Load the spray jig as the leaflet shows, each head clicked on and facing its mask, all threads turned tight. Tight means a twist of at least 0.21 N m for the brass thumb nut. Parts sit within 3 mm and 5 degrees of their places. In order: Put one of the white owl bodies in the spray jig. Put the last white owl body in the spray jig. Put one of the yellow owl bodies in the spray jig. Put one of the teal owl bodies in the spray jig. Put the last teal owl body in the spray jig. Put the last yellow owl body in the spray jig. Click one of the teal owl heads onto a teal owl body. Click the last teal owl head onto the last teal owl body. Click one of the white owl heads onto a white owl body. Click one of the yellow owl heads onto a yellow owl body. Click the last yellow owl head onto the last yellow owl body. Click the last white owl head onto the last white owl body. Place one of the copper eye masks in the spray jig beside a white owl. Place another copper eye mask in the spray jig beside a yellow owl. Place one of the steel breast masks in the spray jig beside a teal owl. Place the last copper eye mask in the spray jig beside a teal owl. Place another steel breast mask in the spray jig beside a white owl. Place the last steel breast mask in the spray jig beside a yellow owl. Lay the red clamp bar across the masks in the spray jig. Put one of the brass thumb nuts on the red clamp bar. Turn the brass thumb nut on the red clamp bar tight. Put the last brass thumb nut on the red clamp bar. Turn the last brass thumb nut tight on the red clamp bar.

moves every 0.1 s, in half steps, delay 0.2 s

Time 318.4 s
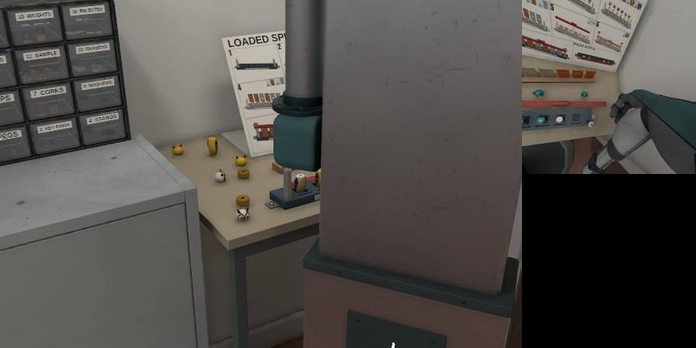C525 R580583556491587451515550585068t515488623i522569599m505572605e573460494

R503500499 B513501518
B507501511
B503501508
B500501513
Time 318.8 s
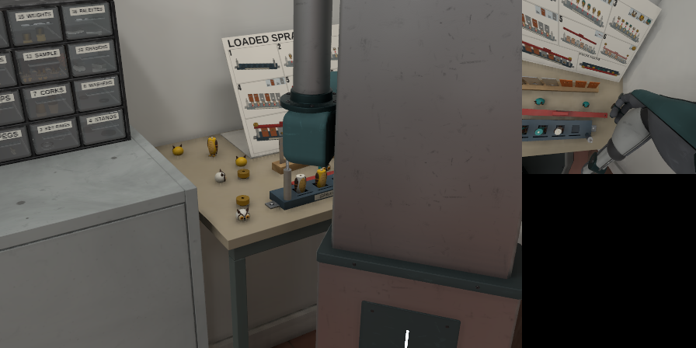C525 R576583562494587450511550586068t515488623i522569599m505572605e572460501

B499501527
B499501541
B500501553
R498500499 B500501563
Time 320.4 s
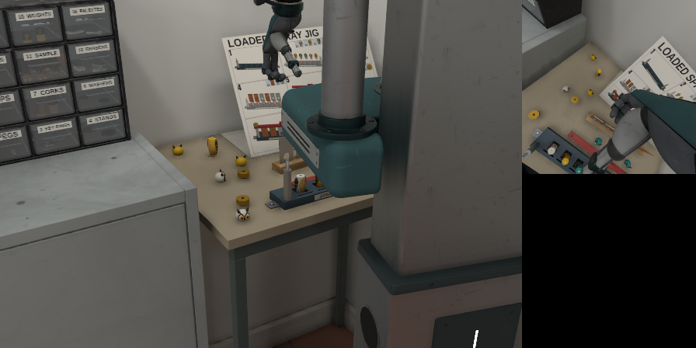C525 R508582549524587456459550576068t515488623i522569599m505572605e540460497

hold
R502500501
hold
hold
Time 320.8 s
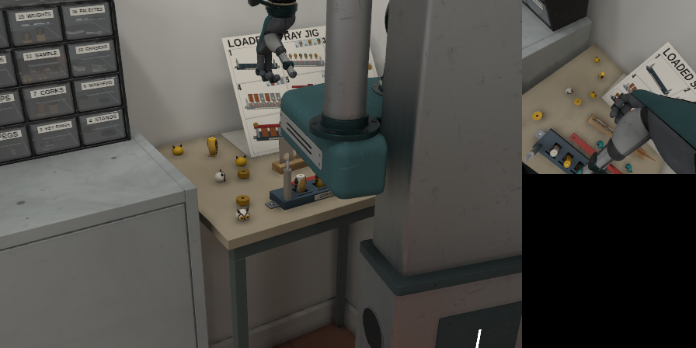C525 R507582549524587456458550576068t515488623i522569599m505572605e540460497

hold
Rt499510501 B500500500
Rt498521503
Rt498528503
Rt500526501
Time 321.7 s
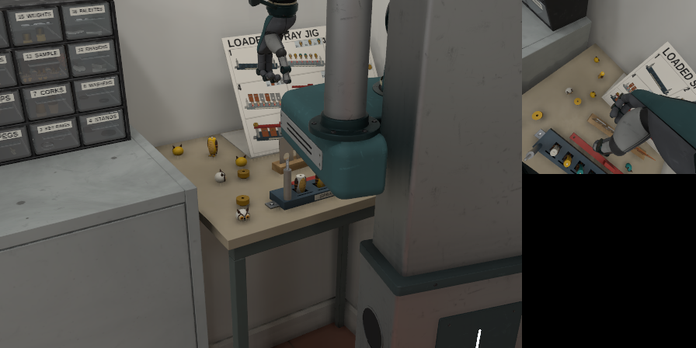C525 R507582549524587456458550576031t514525625i522569599m505572605e540460497

hold
R485510509501476498500
R470522517501452494500
R458534525501432492500
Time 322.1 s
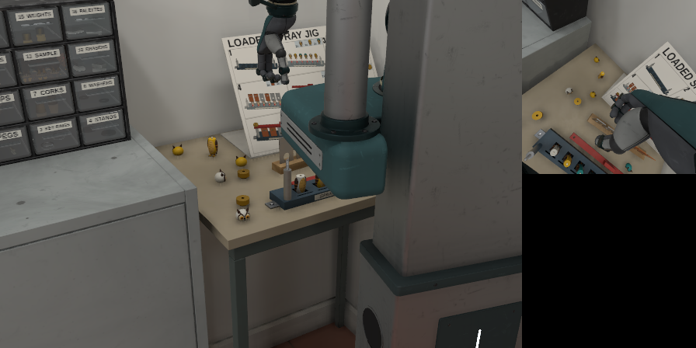C525 R507582549525587457457550575027t515528625i522569599m505572605e540460497

R453538527501422492500
R450540528501416492500
R450540528501416492500
R452540529501416494500
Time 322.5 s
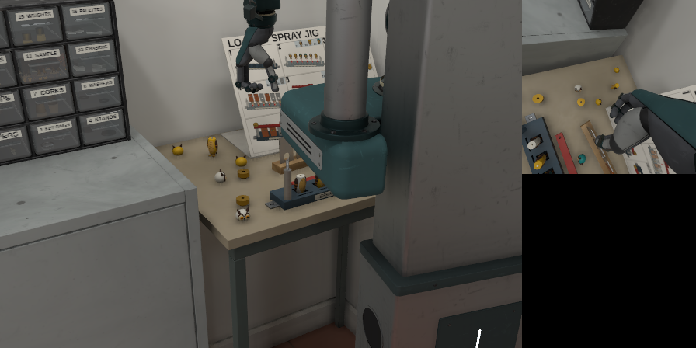C525 R498590556550584479426554540027t515528625i522569599m505572605e530468506

R453540527501416494500
R453542527501416494500
R455542528501416494500
R456542531500416496500
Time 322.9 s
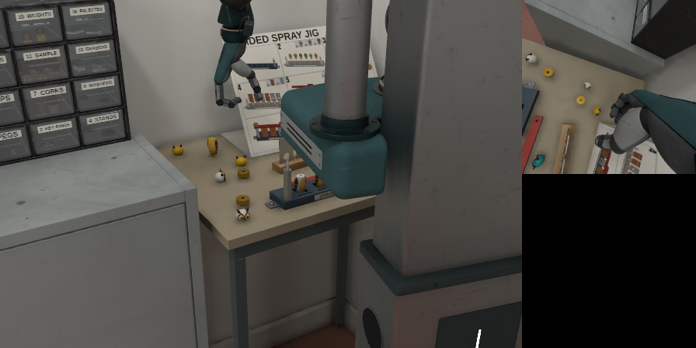C525 R488599563557582512419558492027t515528625i522569599m505572605e520478512

R456542531500416496500
R456544531500414496500
R457544533500414496500
R458544536499414497500
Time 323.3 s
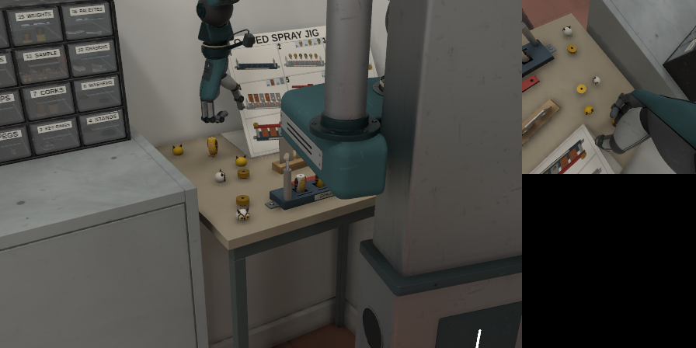C525 R479607570545580540436560452027t515528625i522569599m505572605e514486516

R459542534499418497500
R465536530499430497500
R472528523498446499500
R485514513500470500500
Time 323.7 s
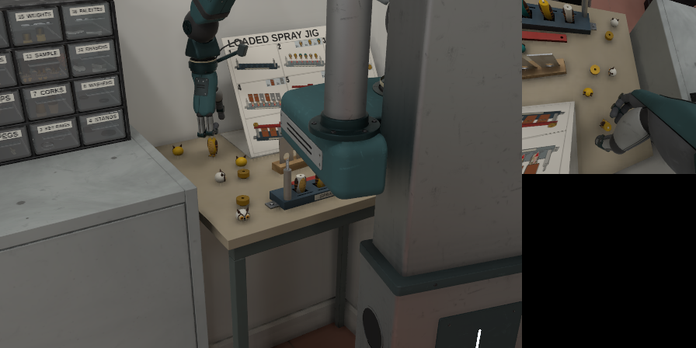C525 R469617578515580558481560423027t515528625i522569599m505572605e507499521

hold
hold
R500500500500500500500
hold
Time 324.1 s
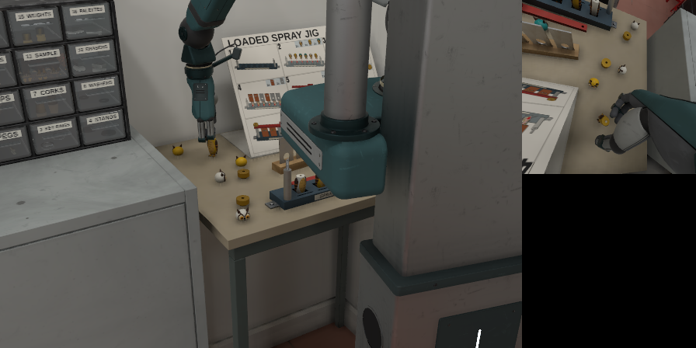C525 R466618580507580560491560421027t515528625i522569599m505572605e506502521

hold
R503512499
R503526499
R502536501
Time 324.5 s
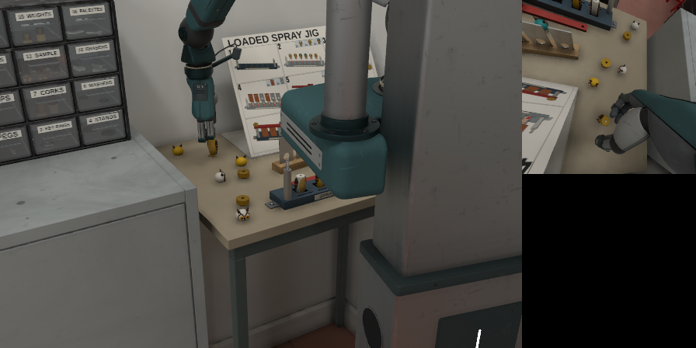C525 R466619580507580560491560421027t515528625i522569599m505572605e506502522

R499534502500498500500
R501530503
R501522503
R501512503
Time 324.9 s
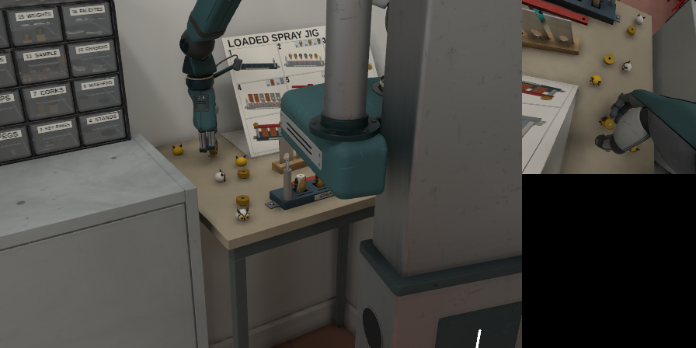C525 R467626580506580560492560420027t515528625i522569599m505572605e505507523

hold
hold
hold
Rt500507499
Rt500510498
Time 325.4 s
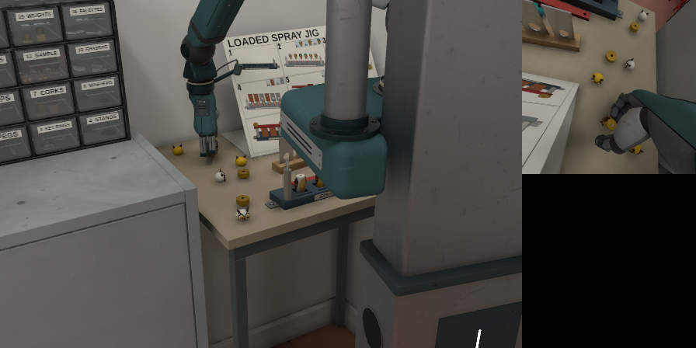C525 R467628581506580560492560420027t515528625i522569599m505572605e505509524

hold
Rt501509497
Rt502509497
Rt502509497
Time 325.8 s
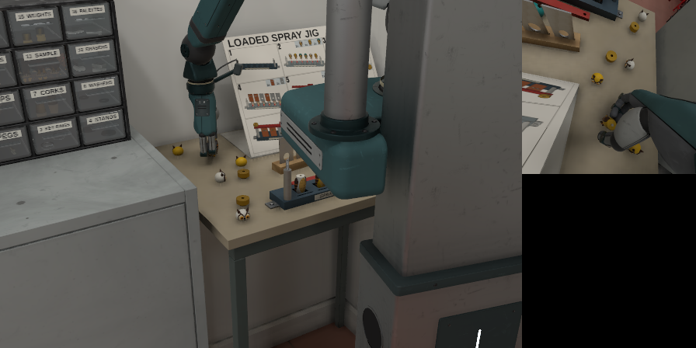C525 R467628581506580560492560420017t515538623i522569599m505572605e505509524

Rt501507498
Rt501506498
Rt501507498
Rt501508497
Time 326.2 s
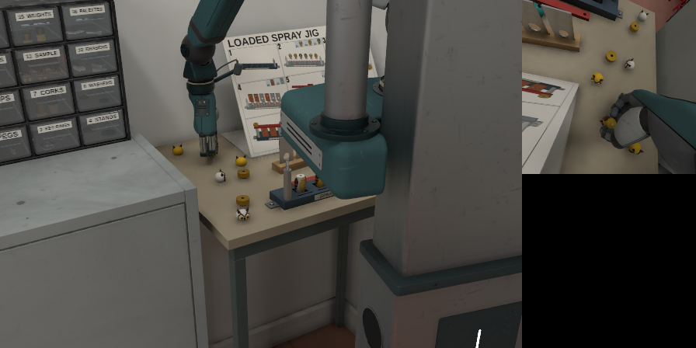C525 R467628581506580560492560420010t517546620i522569599m505572605e505509524

Rt501509496
Rt501509496
R503498499500502500500t501509495
R508484497502512501500
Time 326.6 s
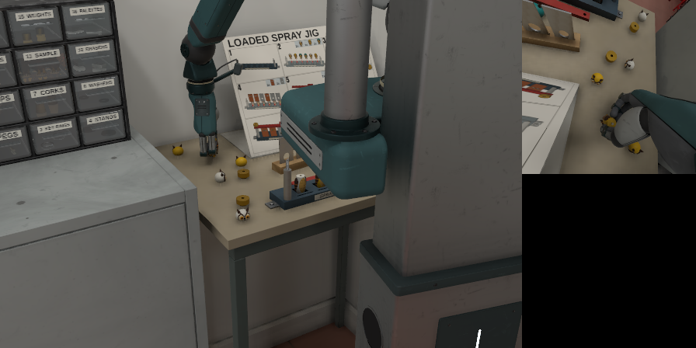C525 R467628581506580560492560420009t517548620i522570599m505573605e505508524

R518464495502526501500
R533440490502550501500
R545426487501572503500
R551420488501582503500
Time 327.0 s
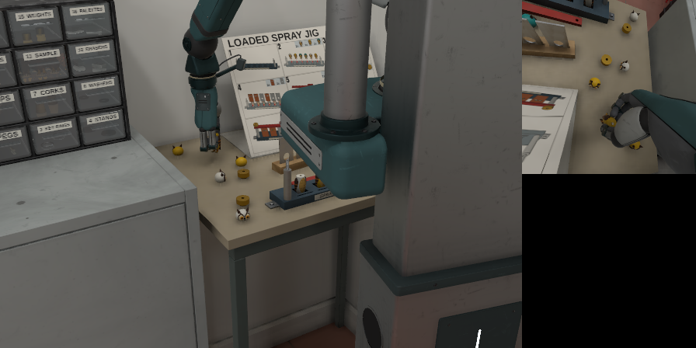C525 R469623580513580559481561423008t517548620i522570599m505573605e506505523

R553420489499584502500
R553422489499584502500
R555426489499586502500
R555438489501584503500
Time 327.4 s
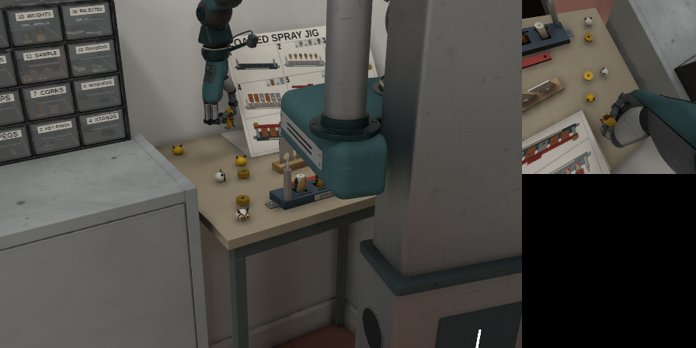C525 R483604576545580540437560451008t517548620i522570599m505573605e516487519

R554454491500584504500
R554472491498584504500
R556484492498584504500
R556494492498584504500
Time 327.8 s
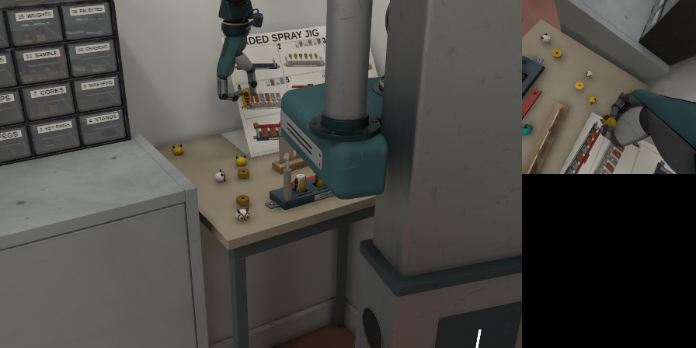C525 R495594573558581507419558497008t517548620i522570599m505573605e524478516

R557502490500584504500
R557504490500584504500
R559506491500584504500
R559504491500584504500
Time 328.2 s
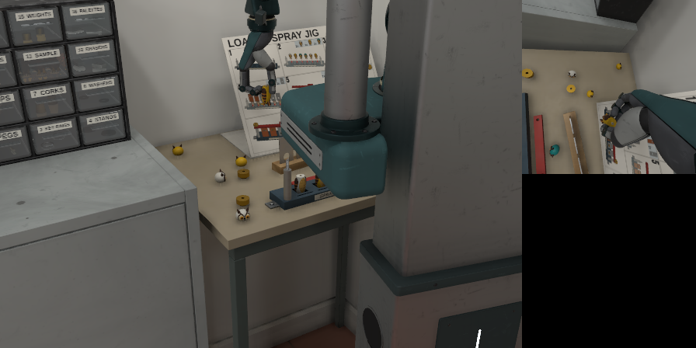C525 R506594570549583474430556544008t517548620i522570599m505573605e532474515

R559506489500584504500
R560506487500584504500
R561506486500584504500
R561504486500584504500
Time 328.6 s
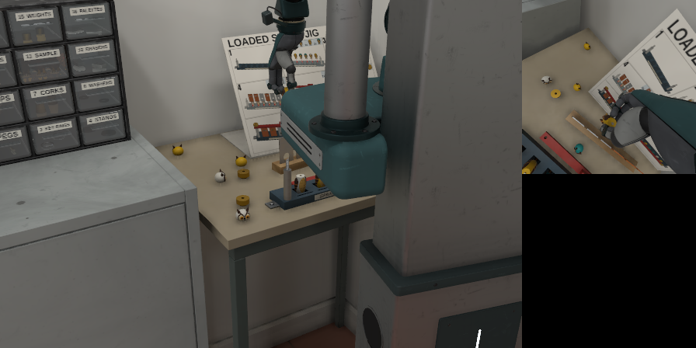C525 R517595566522584451466554577008t517548620i522570599m505573605e539471515

R561506486502584505500
R561506486502584505500
R563506482501584507500
R561506481501584507500
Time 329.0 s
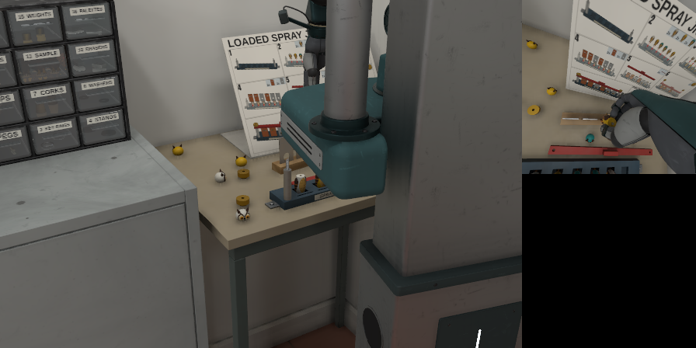C525 R527596564491585448508553584008t517548620i522570599m505573605e545468513

R562506479501584507500
R562506479501582507500
R560506478501582507500
R558506478501584507500
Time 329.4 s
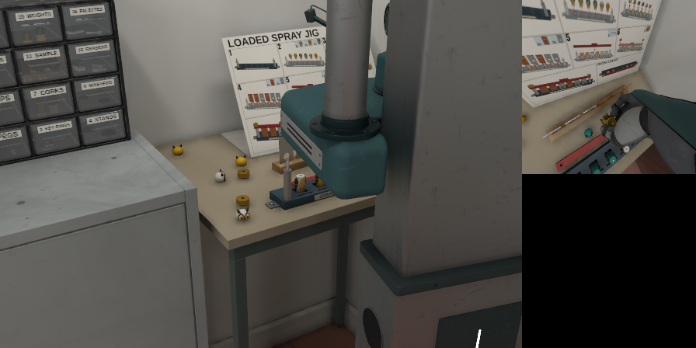C525 R540598560456584468557554562008t517548620i522570599m505573605e554464509

R559506476501584507500
R559506476503582508500
R557508475503582508500
R556508477503584508500
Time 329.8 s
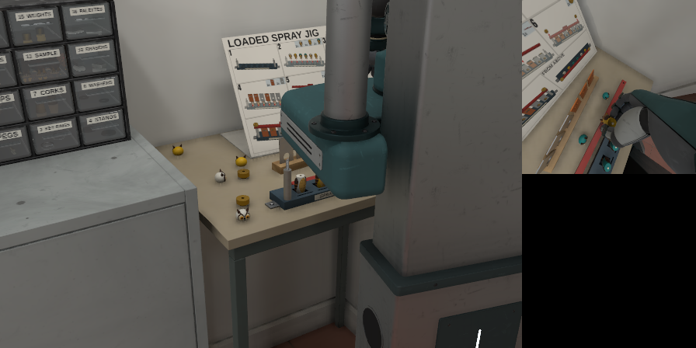C525 R551599556441581501579558520008t517548620i522570599m505573605e559462505

R556510477503584508500
R554522476505584509500
R552540477505578509500
R538568484501558507500
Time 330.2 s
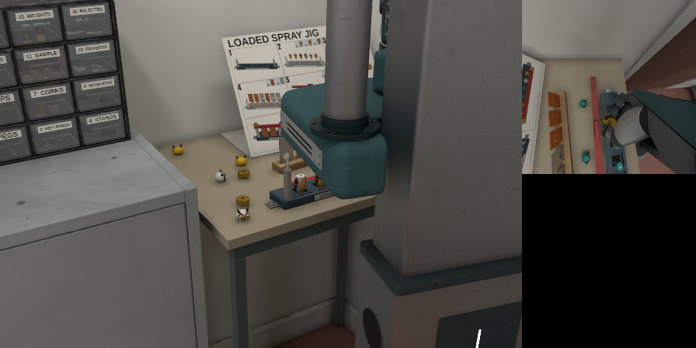C525 R562601553447576538573563475008t517548620i523570599m505573605e563462504

R526590492500534504500
R513584495501516503500
R508560497
R503530497
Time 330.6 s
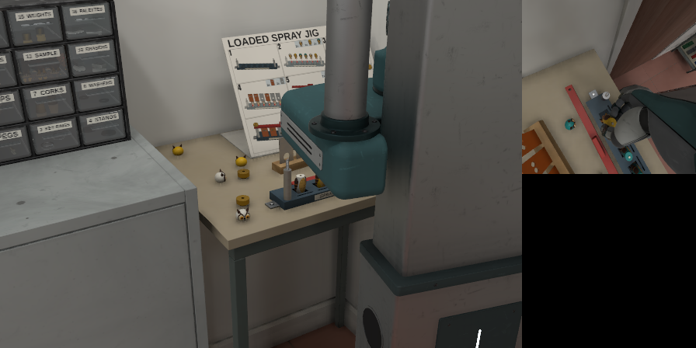C525 R567617551458574553560566455008t517548620i523570599m505573605e567473519

R503510499500500500500
hold
hold
R498500499493500501500
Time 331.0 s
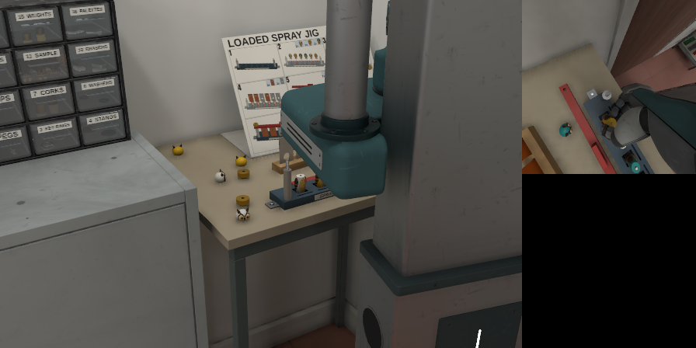C525 R568621551458574553560566455008t517548620i523570599m505573605e568476523

R496502500488500501500
R497502501
R500504500
R501506498
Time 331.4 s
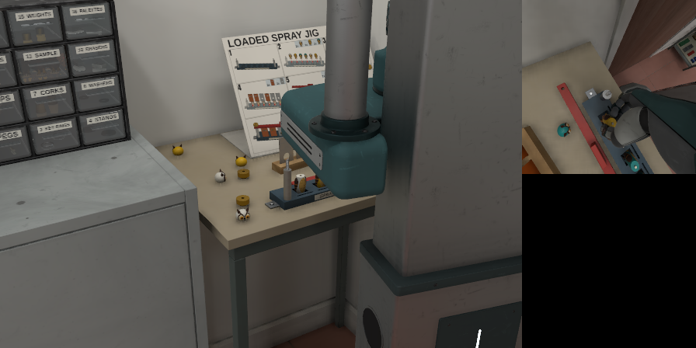C525 R567622551458576550559565452008t517548620i523570599m505573605e568476523

R500506500
R500504500
R501502498
R502502496
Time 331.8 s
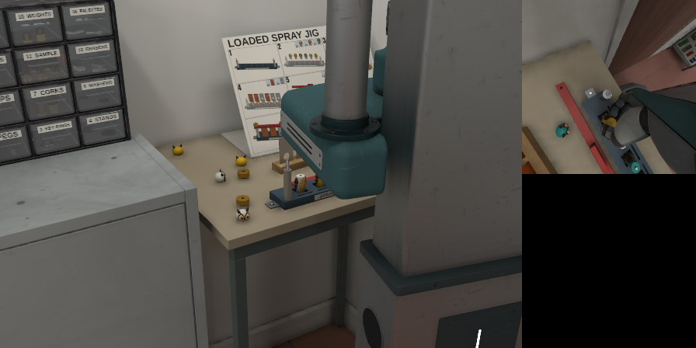C525 R567623551458576550559565452008t517548620i523570599m505573605e568477523

R502502496
R503502499497502501500
R502504501493502501500
R500506504488502501500t501506498
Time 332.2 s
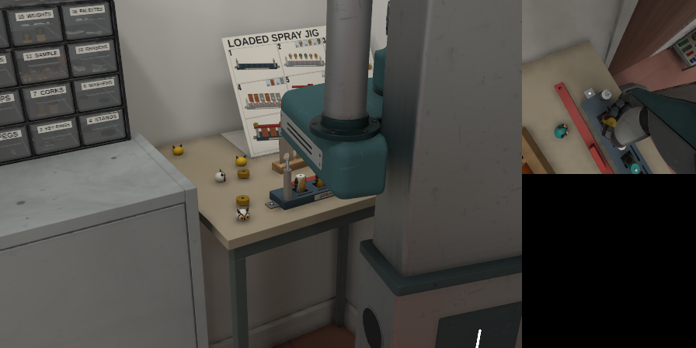C525 R568623550458576549559564451008t517548620i523571599m505573605e568477524

R501508507486502502500
R500510509483502503500
R500512511481500503500t501508496
R499508508486500502500t501509495
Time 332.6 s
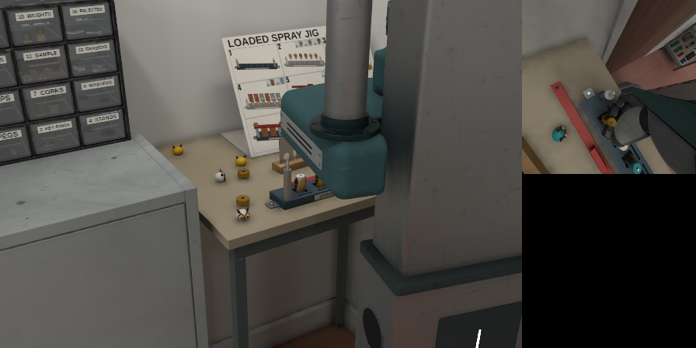C525 R568625551457580543557560444008t517548620i523571599m505573605e568479525

Rt500510495
R500500500500500500500
hold
hold
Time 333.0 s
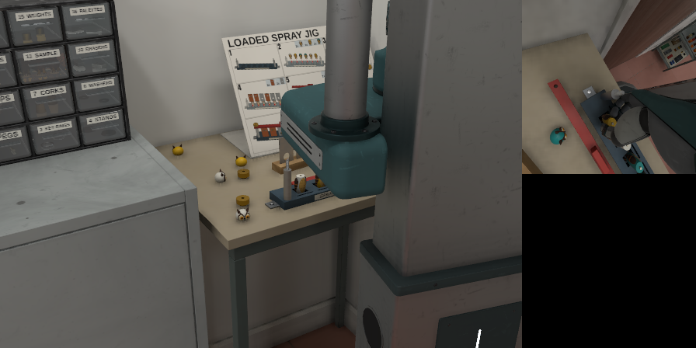C525 R568626552456582538556557441008t517549620i523571599m505573605e568480526

R500500500497500501500
R498502499496498500500
hold
hold
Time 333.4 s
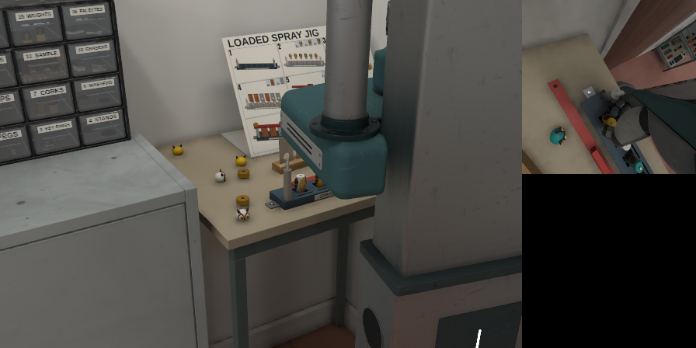C525 R568626552456582536557557440008t517549620i523570598m505573605e568481527

hold
Rt500490504i500499500
Rt502490503
Rt504490503
Rt501492502i500501500
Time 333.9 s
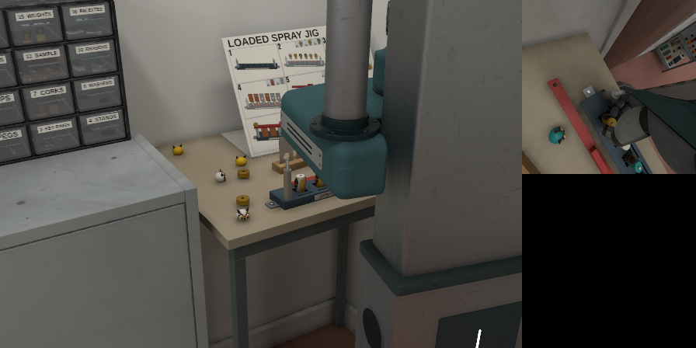C525 R568626552456582536557557440010t517546621i522570598m505572605e568481527

Rt498493501m500501500
Rt496494501
Rt496495501
Rt498496500
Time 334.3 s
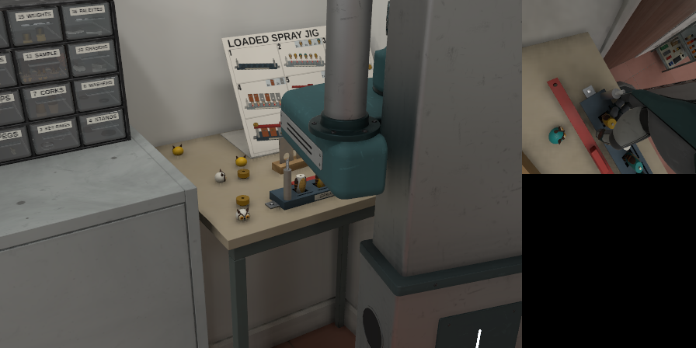C525 R567626552456582536557557440021t518535624i523570598m505572605e568481527

Rt499497500
hold
hold
R503498497500502500500
R504496495
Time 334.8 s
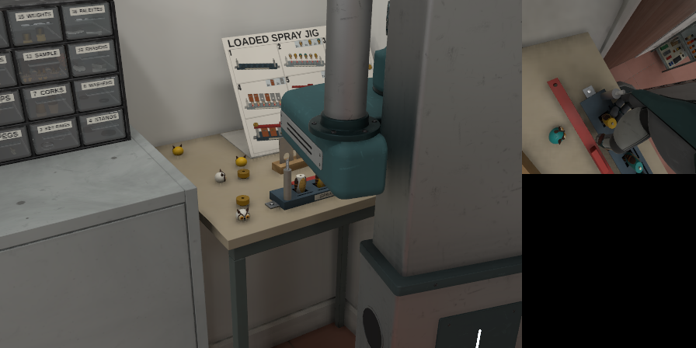C525 R568626552456582536557557440026t515530624i523571598m505573605e568481527

R504496495
hold
hold
hold
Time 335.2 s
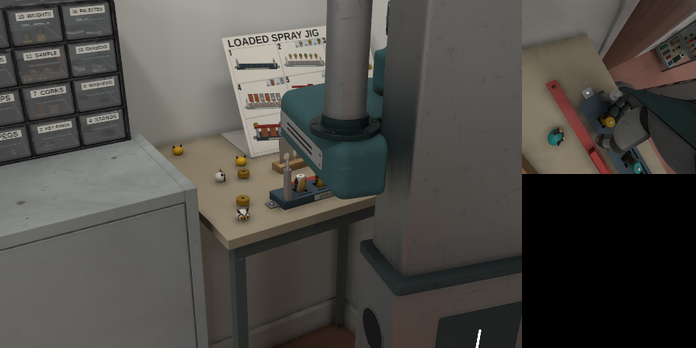C525 R568626551456582536556557440027t515530624i523571598m505573605e569480526

R500498500
R500490500e500492500
R500480500e499480502
R500470500e501470503
R500462500e500462500
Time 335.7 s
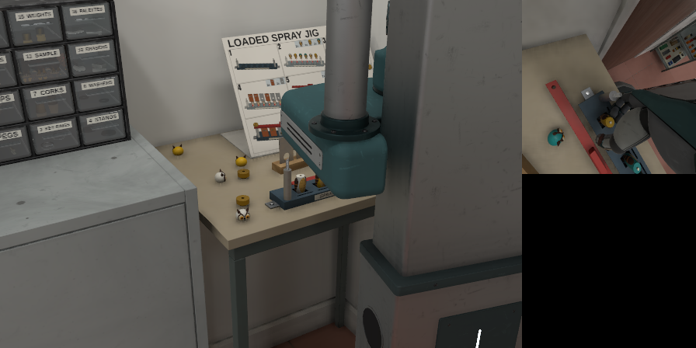C525 R568625551456582536556557440027t515530624i523571598m505573605e569479526

R500452500e500454496
R500446500e499448493
R500446500e498450495
R500454500e501454498
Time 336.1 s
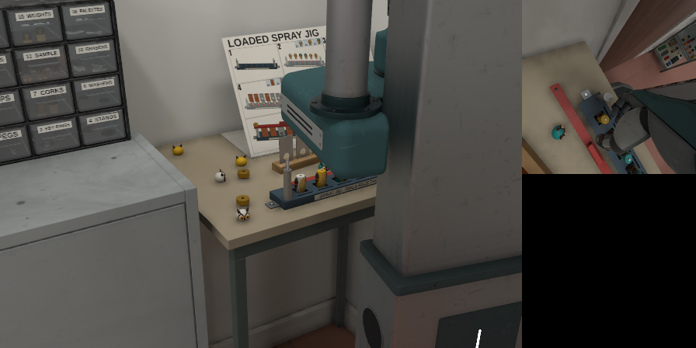C525 R568615551456582536556557440027t515530624i523571598m505573605e569469525

R500458500e500458500
R500460500e499460502
R500458500e500458500
R500458500e500458500
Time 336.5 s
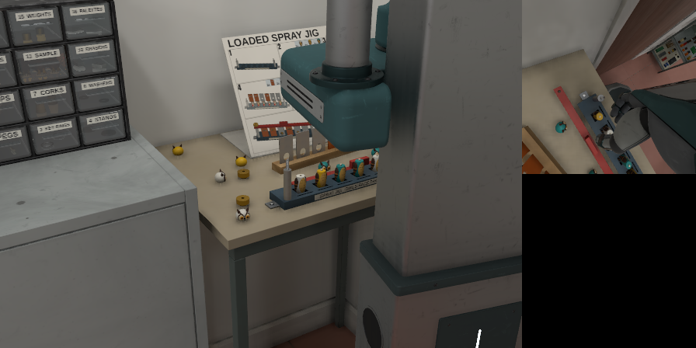C525 R568606551456582536556557440027t515530624i523571598m505573605e569459525

R500460500e499460502
R500458500e500458500
R500458500e499458502
R500458500e501458503
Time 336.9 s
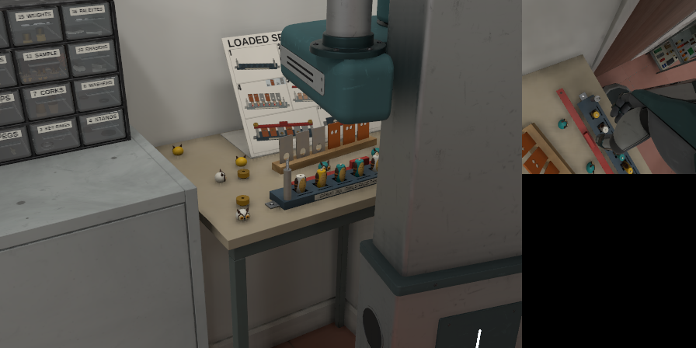C525 R568597551456582536556557440027t515530624i523571598m505573605e569451525

R500454500e500456500
R500454500e501454498
R500456500e500456500
R500458500e500458500
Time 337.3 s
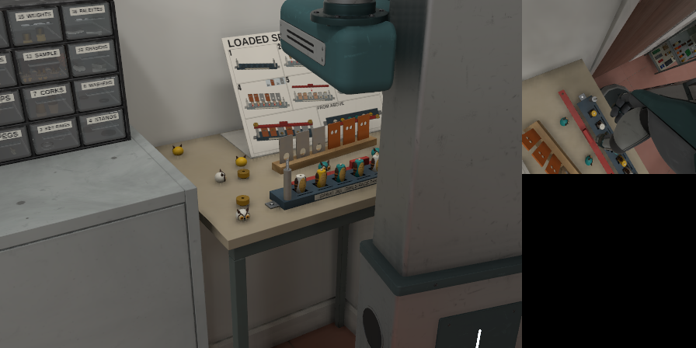C525 R568589551456582536556557440027t515530624i523571598m505573605e569444525

R500460500e501460503
R500458500e500458500
R500458500e500458500
R500460500e501460503
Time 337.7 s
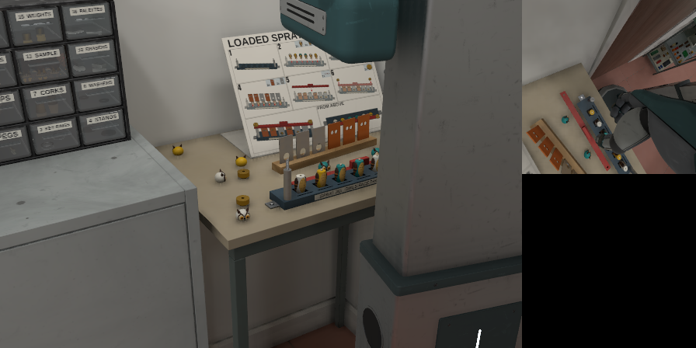C525 R568579551456582536556557440027t515530624i523571598m505573605e569432525

R500466500e502464510
R500476500e502474510
R500488500
hold
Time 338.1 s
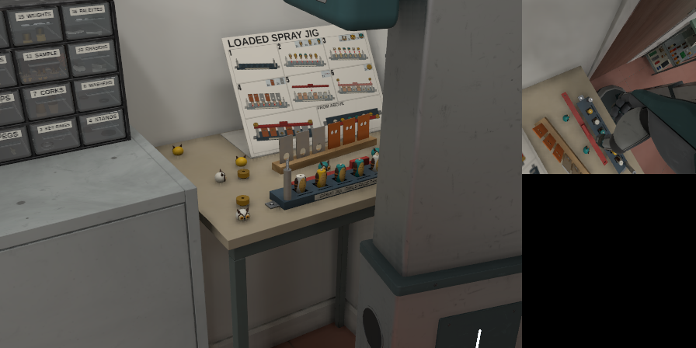C525 R568571551456582536556557440027t515530624i523571598m505573605e569425526

hold
hold
hold
hold
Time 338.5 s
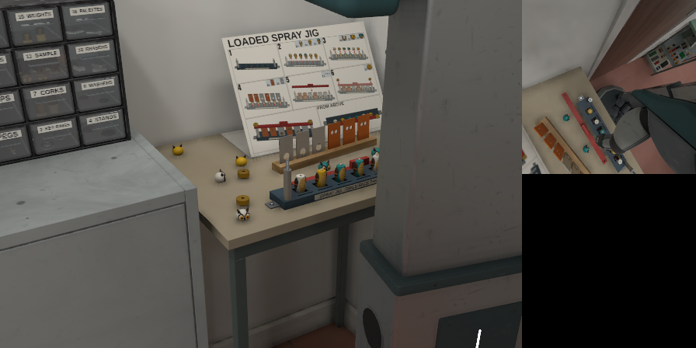C525 R568570551456582536556557440027t515530624i523571598m505573605e569425526

Rt500495501i500502508m500501502
Rt499483503i500512522m500507509
Rt500471501i501529524m501520516
Rt500468499i501531516m501529517
Rt501472496m501522509
Rt500483497
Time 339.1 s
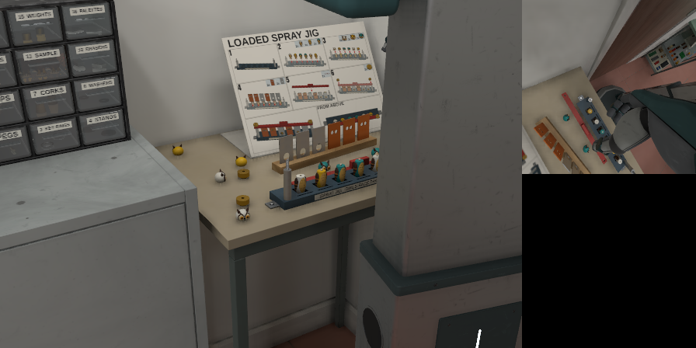C525 R568570551456582536556557440064t515510627i523592623m505586619e569425526

Ri500501500m501506501
hold
R500502500500498500500t500505502i500494501m500491501
R501514507504482500500t500515501i500486501m500488500
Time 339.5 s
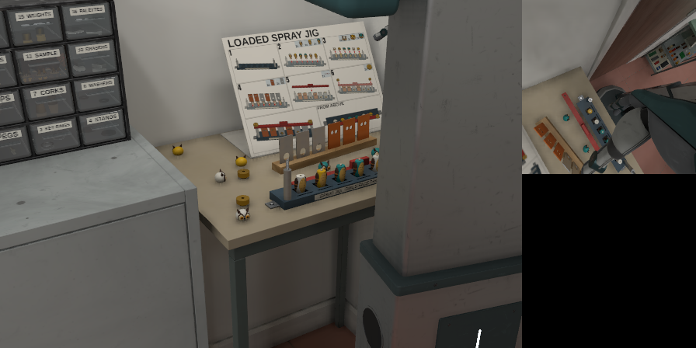C525 R568570551456582536556557440096t515488623i523605625m506605625e569425526

R502528514511462500500t500515501i500486501m500489500
R501540522516446498500t500511500i500490500m500489500
R500546524519438496500i500490500m500488500
R500548524520434494500t500503498i500490500m500488500
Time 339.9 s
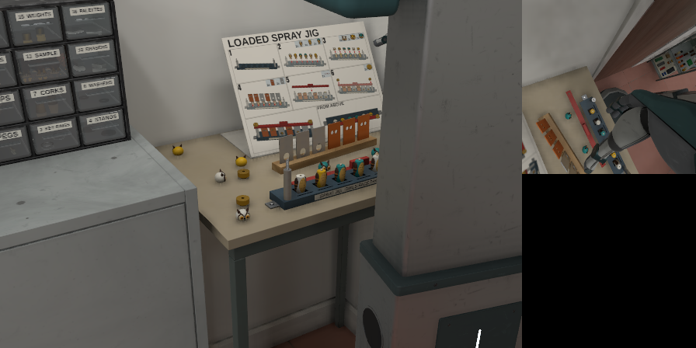C525 R568574553450581532566559454076t515502627i523591626m507594625e570429530

R499546526519432491500t500509500i500490500m500488500
R499546526518432488500t500511500i500489500m500488500
R499546526517434486500t500511500i500488500m500488500
R498544525517434486500t500510500i500494500m500494500
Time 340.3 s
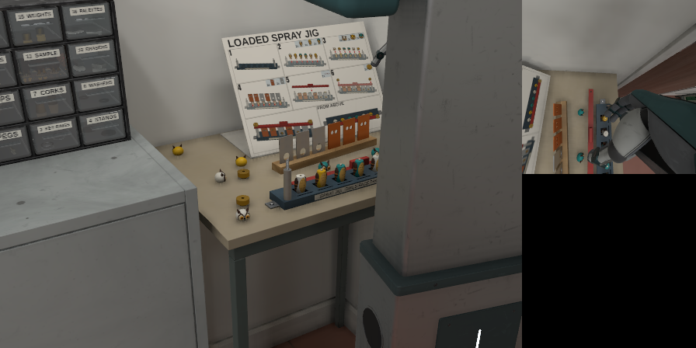C525 R568584558442580516581559498055t515509625i523579626m507579626e572439536

R498544525516434483500t500510500i500494500m500495500
R496544524517434481500t500500499i500497499m500498499
R496542524516436479500t500503499i500495499m500495499
R494542524517436477500t500501500i500499500m500499500
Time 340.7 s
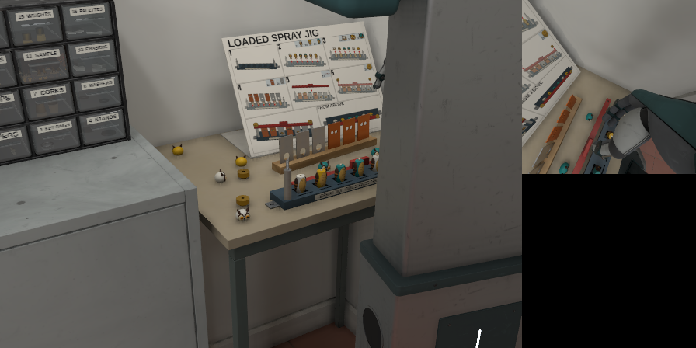C525 R567594563448585498577548543033t515521625i523570626m506569626e572449541

R494542524515436476500t500506500i500498500m500498500
R493542521516438474500t500509499i500497499m500498499
R493544521515438472500t500501500i501500500m500501500
R491548520515440472500t500501500i500502500
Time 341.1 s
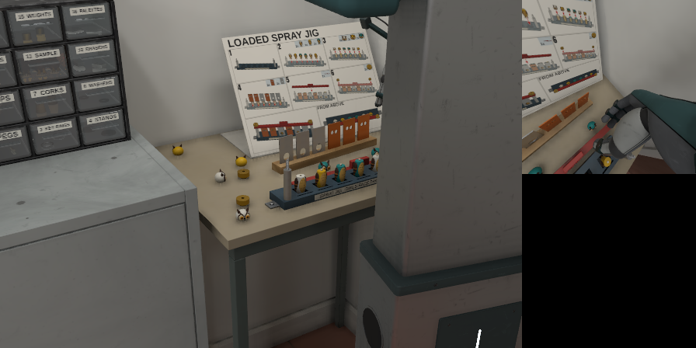C525 R567603567467593488554530579028t515524624i523567625m506567625e571459544

R491554520513442471500t500498501
R492560514511452474500
R493564510509462480500i500501500
R497558507508478488500
